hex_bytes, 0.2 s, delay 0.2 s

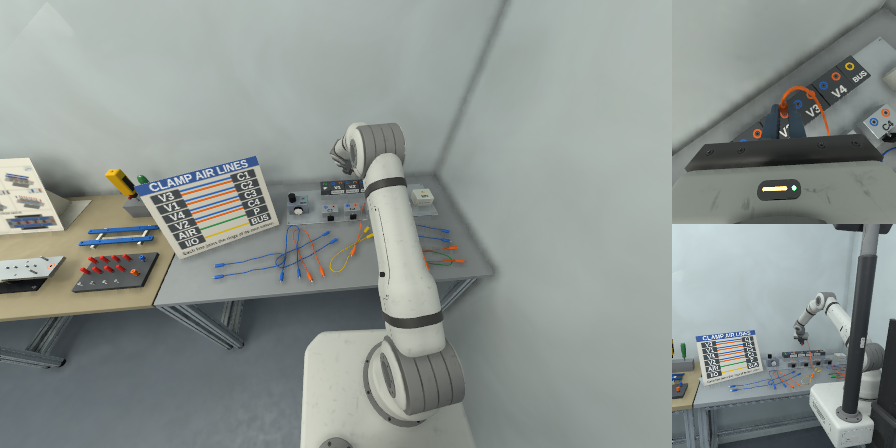R 87 607 841, 29 76 58, 89 0 -45, 11. Base. Camera 755, 0 76 65, 100 0 0

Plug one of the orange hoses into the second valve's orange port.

8077F6801800800800FFF800800800
